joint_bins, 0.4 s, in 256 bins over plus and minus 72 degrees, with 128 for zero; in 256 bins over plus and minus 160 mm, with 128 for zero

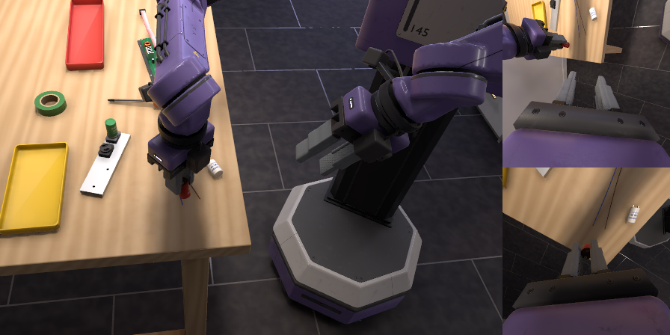R joints 73 55 109 88 35 122 93, 549 -334 113, -3 -8 -100, -97 25 1, 20. L joints 139 -2 45 89 2 -36 69, 502 -133 236, 15 -54 -83, -35 76 -55, 38. Torso joints 730. Camera 942 -84 711, -61 -20 -77, -41 91 9

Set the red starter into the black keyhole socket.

124 140 142 135 152 114 106 1 85 147 154 131 119 170 103 103 128
